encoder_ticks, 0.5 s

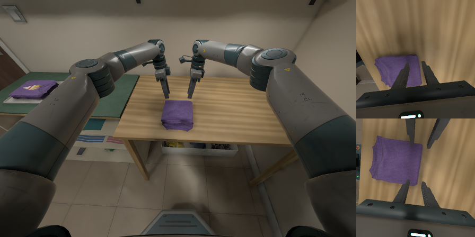R joints 93 9 -107 45 -66 79 -55, 778 -69 78, -7 16 -98, 100 -3 -8, 40. L joints 88 8 -92 41 101 -87 -59, 780 67 78, -9 -16 -98, 100 -3 -9, 43. Torso joints 653. Base. Head 0 48. Camera 136 0 576, 67 0 -75, 0 -100 0
3109,2145,833,2555,1295,2949,1421,40,3050,2136,1004,2514,3193,1063,1378,43,653,0,0,2048,2049,2594

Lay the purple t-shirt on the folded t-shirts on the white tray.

3153,2230,820,2787,1262,2885,1549,50,3070,2236,993,2766,3174,1109,1533,50,652,0,0,2048,2050,2593
